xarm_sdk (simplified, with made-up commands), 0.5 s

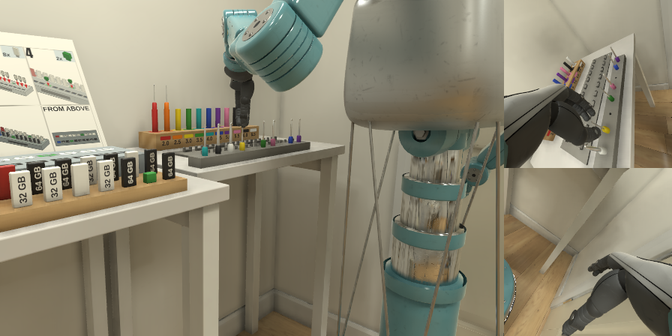R 151 -290 570, 1 0 -100, 100 1 1, 96, tips 15 -12 123, 21 106 124, 4 106 125. L 338 260 892, -1 0 -100, -85 53 0, 22, tips 15 -28 124, 23 -65 125, 7 -65 125. Base. Camera -417 802 962, 78 -59 -19, -60 -80 2
right.set_servo_cartesian([150.7, -289.9, 570.2, 179.6, 0.1, 90.5])
right.set_gripper_position(850)
right.move_thumb(15.0, -12.1, 123.1)
right.move_index(21.2, 105.7, 124.2)
right.move_middle(4.0, 106.3, 125.3)
left.set_servo_cartesian([338.0, 260.3, 892.2, 179.8, -0.3, -122.2])
left.set_gripper_position(195)
left.move_thumb(15.2, -28.4, 124.2)
left.move_index(23.4, -65.3, 125.1)
left.move_middle(6.7, -65.5, 125.3)
base.move(0.0, 0.0, 0.0)

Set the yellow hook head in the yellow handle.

right.move_thumb(15.0, -12.0, 123.1)
right.move_index(21.2, 105.6, 124.3)
left.set_servo_cartesian([336.9, 261.4, 840.8, 179.8, -0.3, -122.2])
left.set_gripper_position(193)
left.move_thumb(15.4, -28.9, 124.3)
left.move_middle(6.7, -65.7, 125.3)
base.move(0.0, 0.1, 0.0)
